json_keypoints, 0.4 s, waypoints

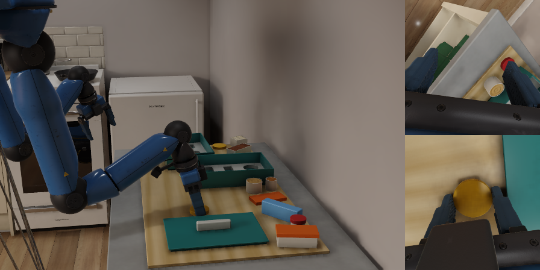R 485 -307 26, 21 -12 -97, -49 -87 0, 55. L 496 299 118, 35 7 -93, 93 4 36, 94. Base. Camera -314 -1356 627, 59 76 -28, 79 -61 -1
{"right": {"points": [459.1, -292.6, 142.2, 503.0, -274.6, 25.8, 466.4, -339.6, 25.8]}, "left": {"points": [453.9, 290.3, 230.3, 549.4, 301.1, 138.6, 442.9, 296.9, 98.1]}, "base": [0.0, 0.0, 0.000]}

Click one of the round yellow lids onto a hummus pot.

{"right": {"points": [465.8, -293.5, 165.6, 506.2, -277.3, 49.2, 478.0, -335.5, 49.2]}, "left": {"points": [454.0, 290.3, 230.3, 549.5, 301.1, 138.6, 443.0, 296.9, 98.1]}, "base": [0.1, 0.0, 0.000]}
